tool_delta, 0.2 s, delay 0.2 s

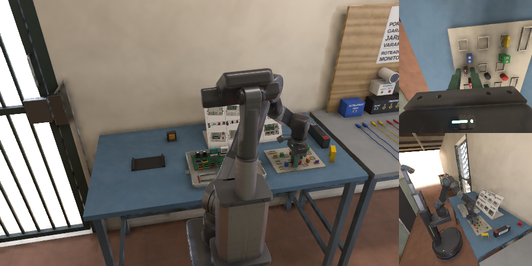R 429 921 1186, 0 100 0, -17 0 99, 22. Base. Camera 1771, -2 53 85, 100 3 0

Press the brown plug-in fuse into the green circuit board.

R500500500500500500478 B500500500
